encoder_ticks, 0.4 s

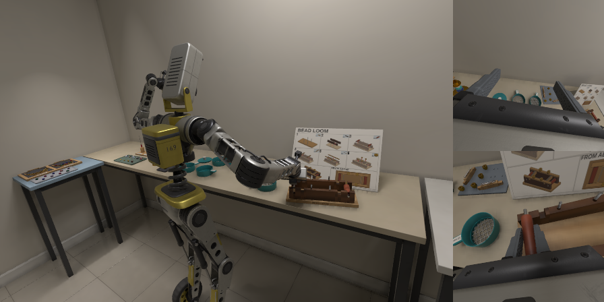R joints -52 70 30 116 -90 29 -29, 393 -374 86, 65 37 -66, 49 -87 0, 23. L joints -26 83 101 127 98 -97 -139, 298 384 526, 90 -4 -43, 4 -98 18, 110. Torso joints 466. Base. Camera -473 -974 592, 59 75 -31, 76 -64 -11
1458,2839,2384,3364,1027,2375,1713,23,1751,2989,3197,3495,3168,948,466,110,466,0,0,2048

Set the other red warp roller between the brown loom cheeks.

1484,2830,2360,3356,1023,2381,1705,0,1750,2988,3197,3496,3168,948,466,110,467,0,0,2048
